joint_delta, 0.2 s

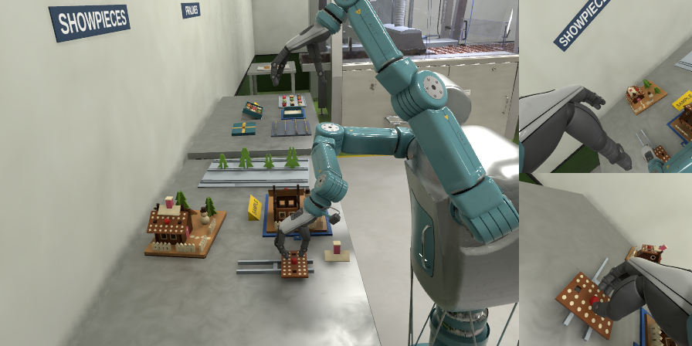R joints 110 1 -98 94 60 -84 97, 524 73 53, 0 0 -100, 100 0 0, 24, tips 16 27 124, 24 67 126, 7 67 125. L joints 160 -20 -46 5 53 -108 25, 496 9 525, 6 0 -100, -100 0 -6, 96, tips 15 12 123, 21 -106 124, 4 -106 125. Torso joints 204. Base. Camera 530 1039 711, 7 -92 -39, -100 -5 -6

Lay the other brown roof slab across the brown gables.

R490499493499490504505501t500500500i500500500m500500500 B500500500
